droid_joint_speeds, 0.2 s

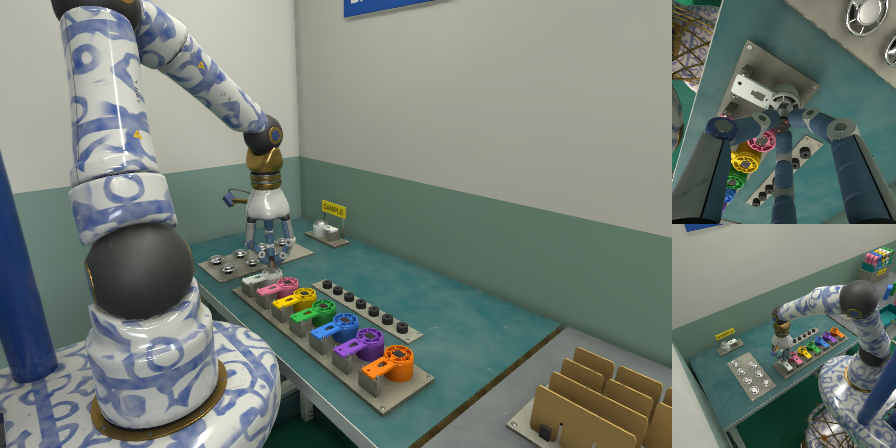R joints -88 26 -61 121 30 50 9, 358 223 77, 0 0 -100, 100 1 0, 13, tips 0 -14 146, 11 7 146, -14 8 146. Torso joints 457. Base. Camera -41 -468 416, 61 73 -32, 77 -64 -1

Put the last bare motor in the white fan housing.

[0.13, 0.12, 0.15, 0.01, 0.09, -0.09, -0.13, 1.00, 0.000, 0.000, 0.000, 0.000, 0.000, 0.000, 0.000, 0.000, 0.000, 0.000, 0.000, 0.000, 0.00]
